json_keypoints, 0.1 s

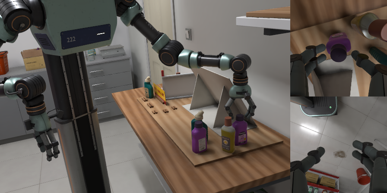R 234 -300 215, 0 0 -100, 100 0 0, 57, tips 0 -37 145, 12 36 146, -12 36 146. L 550 430 150, 0 0 -100, -69 -72 0, 52, tips 0 35 145, 12 -34 147, -12 -34 147. Base. Camera 1080 -580 667, -70 63 -34, 69 72 -10
{"right": {"points": [233.7, -299.5, 334.8, 195.9, -299.9, 214.6, 272.4, -299.6, 214.9], "thumb": [0.0, -37.4, 145.3], "index": [11.5, 36.2, 146.3], "middle": [-11.5, 36.2, 146.3]}, "left": {"points": [549.9, 430.0, 269.5, 525.0, 404.0, 149.6, 574.7, 455.9, 149.5], "thumb": [0.0, 35.2, 145.2], "index": [11.5, -34.0, 146.7], "middle": [-11.5, -33.5, 146.5]}, "base": [0.0, 0.0, 0.000]}

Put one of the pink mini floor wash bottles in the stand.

{"right": {"points": [233.5, -299.4, 334.8, 195.3, -299.9, 214.7, 272.4, -299.6, 214.9], "thumb": [0.0, -37.5, 145.2], "index": [11.5, 36.8, 146.1], "middle": [-11.5, 36.8, 146.1]}, "left": {"points": [550.0, 429.4, 267.6, 525.1, 403.4, 147.6, 574.9, 455.3, 147.6], "thumb": [0.0, 35.0, 146.0], "index": [11.5, -33.4, 146.1], "middle": [-11.5, -33.4, 146.6]}}
